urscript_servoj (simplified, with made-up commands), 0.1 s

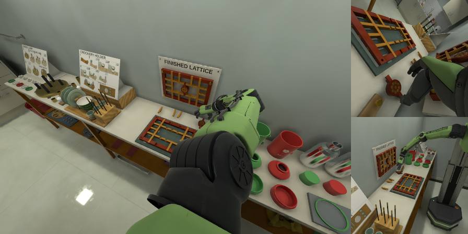R joints -48 69 43 43 48, 166 -714 89, 7 -28 -96, 97 25 0, 65, tips 15 6 124, 24 86 126, 6 87 125, -10 40 66. Torso joints 801. Base. Head -65 48. Camera 83 -72 774, 28 -61 -74, -91 -42 0
servoj([-0.8462, 1.2101, 0.7529, 0.7426, 0.8303])
rq_move(81)
set_thumb([0.015, 0.006, 0.124])
set_index([0.024, 0.086, 0.126])
set_middle([0.006, 0.087, 0.125])
set_ring([-0.010, 0.040, 0.066])
set_torso([0.801])
set_base([0.000, 0.000, 0.0000])
set_head([-1.1342, 0.8372])

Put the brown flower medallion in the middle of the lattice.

servoj([-0.8492, 1.2140, 0.7508, 0.7480, 0.8345])
rq_move(82)
set_middle([0.006, 0.086, 0.125])
set_torso([0.796])
set_base([0.000, 0.000, 0.0006])
set_head([-1.1315, 0.8380])
